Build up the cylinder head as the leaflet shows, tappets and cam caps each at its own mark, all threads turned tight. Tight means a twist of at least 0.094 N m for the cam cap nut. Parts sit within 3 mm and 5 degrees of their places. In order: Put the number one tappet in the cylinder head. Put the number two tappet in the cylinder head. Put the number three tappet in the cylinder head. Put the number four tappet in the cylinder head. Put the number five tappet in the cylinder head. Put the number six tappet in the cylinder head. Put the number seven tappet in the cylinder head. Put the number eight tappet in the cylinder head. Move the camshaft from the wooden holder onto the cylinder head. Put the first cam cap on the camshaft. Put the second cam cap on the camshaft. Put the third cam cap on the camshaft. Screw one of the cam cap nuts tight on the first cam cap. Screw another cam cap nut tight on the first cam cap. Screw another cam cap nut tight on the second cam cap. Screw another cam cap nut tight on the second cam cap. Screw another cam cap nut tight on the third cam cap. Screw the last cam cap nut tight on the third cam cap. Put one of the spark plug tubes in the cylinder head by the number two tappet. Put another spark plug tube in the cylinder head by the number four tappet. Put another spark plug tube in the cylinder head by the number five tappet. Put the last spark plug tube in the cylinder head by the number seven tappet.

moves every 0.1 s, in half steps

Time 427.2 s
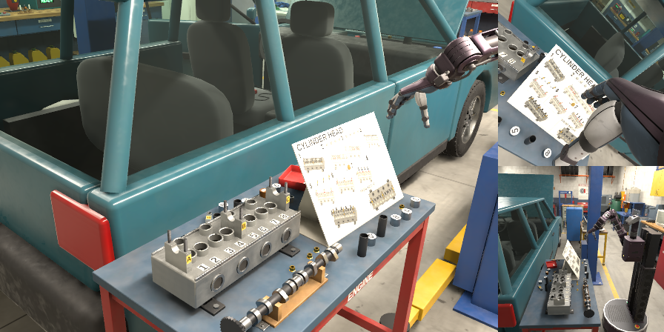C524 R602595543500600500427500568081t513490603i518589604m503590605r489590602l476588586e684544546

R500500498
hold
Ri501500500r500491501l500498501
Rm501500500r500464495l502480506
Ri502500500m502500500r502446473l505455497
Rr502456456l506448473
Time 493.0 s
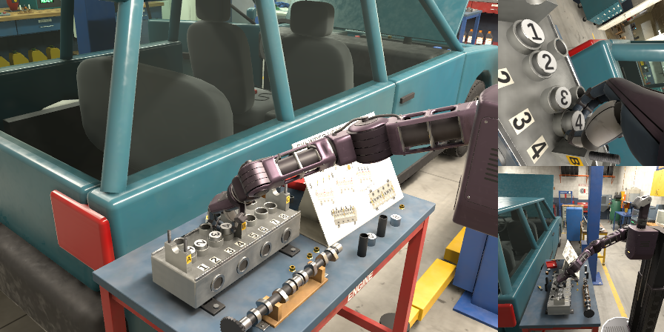C524 R489654507514594530409500542024t513519604i520556605m505555605r492536547l482535543e567591496

Rt500497500i500503500m500503500
Rt500495500i500505500m500505500
Rt500492500i500510501m500512500r500500503l500500502
Rt500495500i500509500m500509500r500499503l500499503
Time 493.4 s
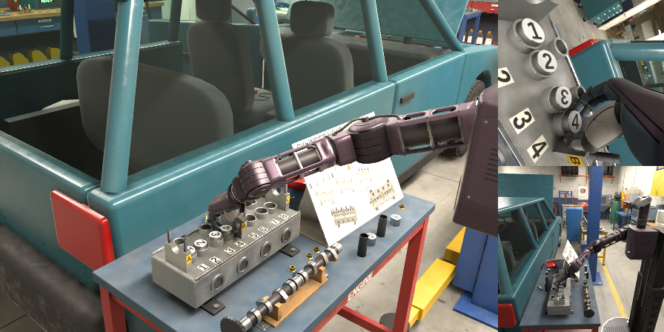C524 R489654507515594530409501542032t513515604i520560605m505559605r492536547l482535543e567591496

R500498498i500505500r500498506l501498505
Rr500499503l500499503
Rl500500504
Rt500501500r500500502l500500504
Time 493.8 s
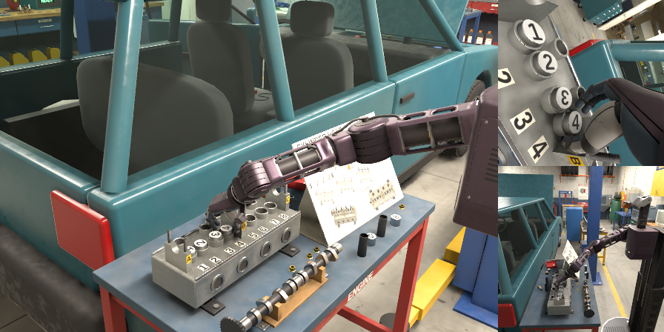C524 R489654507514594530409500542043t512511604i520567605m506567605r492534552l482533547e567591496

hold
R500494500l500500504
R500470502r500500502
R502440502
R504408504
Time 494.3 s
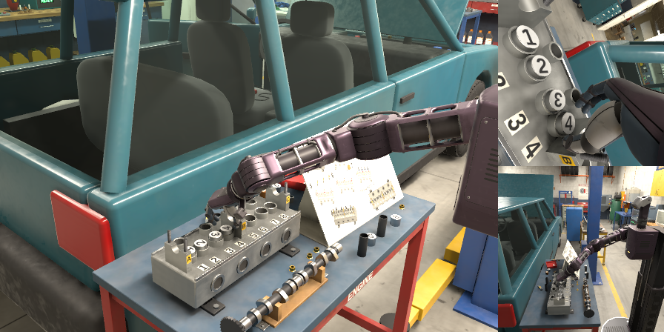C524 R488649507514594531409500542042t513512604i520567605m506567605r492534555l482533552e568589498

R510392500l500500499e507440546
R528390504498502502500e521428562
R550404513e537420575
R580444525494506504500l500500499e555422585
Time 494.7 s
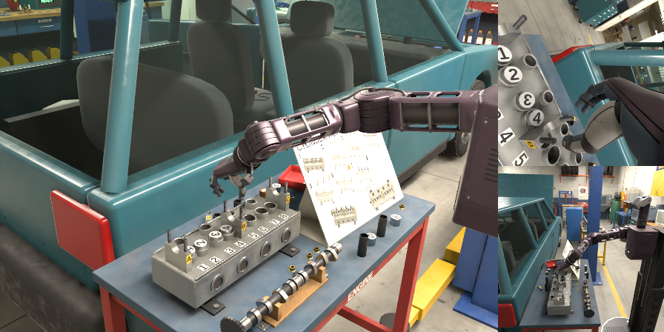C524 R493630508513595530409499543042t513512604i520567605m506567605r492534555l482533551e571577510

R599484534490510504500e569436585
R611522536488510504500e579468579
R609542534488510504500e587502571
R609550532490508504500e591520563
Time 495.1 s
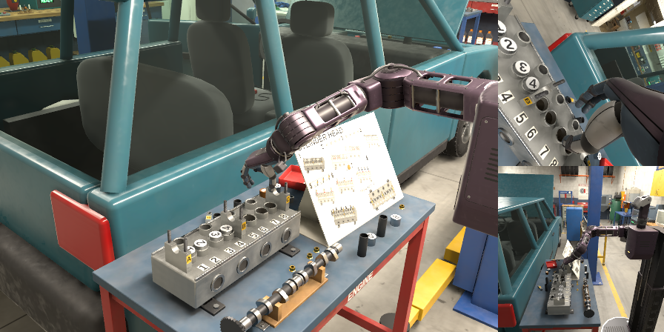C524 R512630515511597523412499547042t513512604i520567605m506567605r492534555l482533551e586569525

R605554532490508504500e593526556
R605552532492508506500e593524548
R605552532490510506500
R605550532492508506500
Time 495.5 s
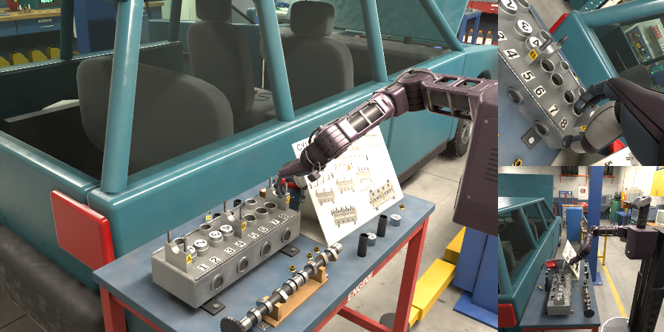C524 R529639521509598518414498551042t513512604i520567605m506567605r492534555l482533551e603574535

R605550532492508504500
R605552532492508504500
R605552532490508504500e606516514
R605552534490508506500
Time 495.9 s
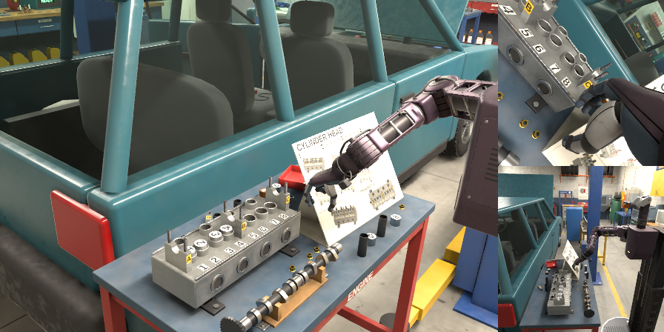C524 R552650528506599511418499557042t513512604i520567605m506567605r492534555l482533551e624579539

R603548532492508506500
R603550532492508504500
R603550532492508504500
R603552532492508506500
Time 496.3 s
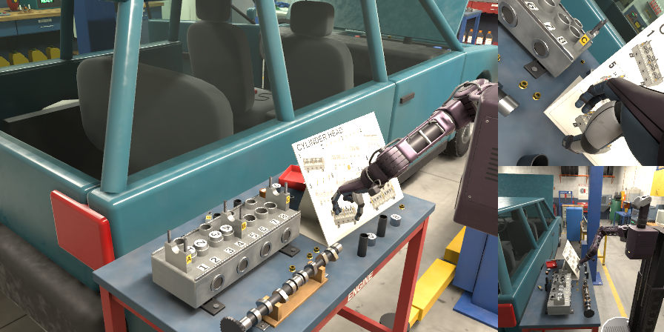C524 R571660534503600505421500561042t513512604i520567605m506567605r492534555l482533551e643581539

R601552532492508506500
R582550525494506504500e558500485
R556546519496504502500
R528532508
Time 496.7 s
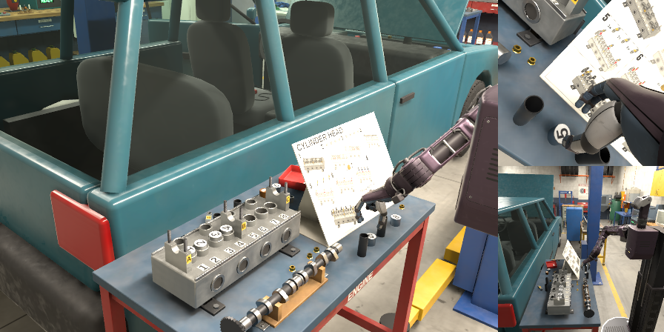C524 R587669540500600500423500564042t513512604i520567605m506567605r492534555l482533551e655582536

hold
hold
hold
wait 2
R496500498
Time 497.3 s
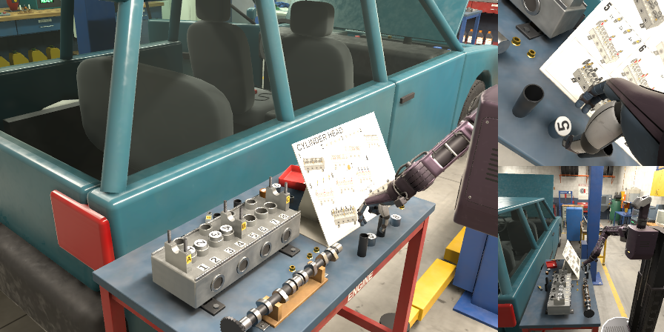C524 R589671540500600500423500564042t513512604i520567605m506567605r492534555l482533551e656582535

R494498498
hold
hold
hold
R502516496
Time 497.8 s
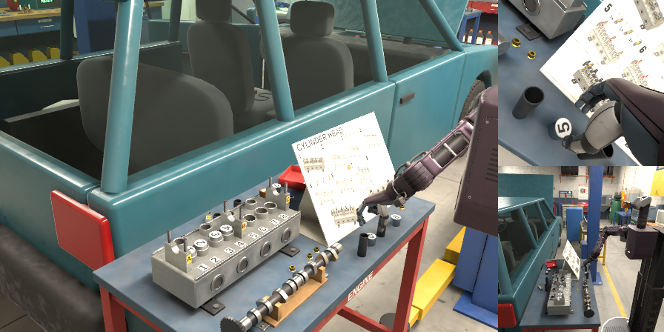C524 R588671540500600500423500564042t513512604i520567605m506567605r492534555l482533551e656582535

R502534494
R502546494
R500542496
R500526498
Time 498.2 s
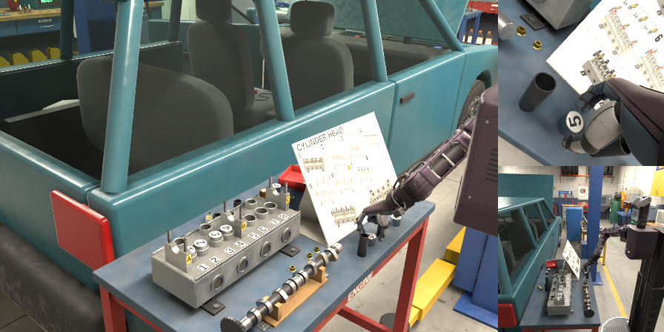C524 R588678540500600500423500564042t513512604i520567605m506567605r492534555l482533551e653587535

hold
hold
hold
Rt500505500i500495500m500495500
hold
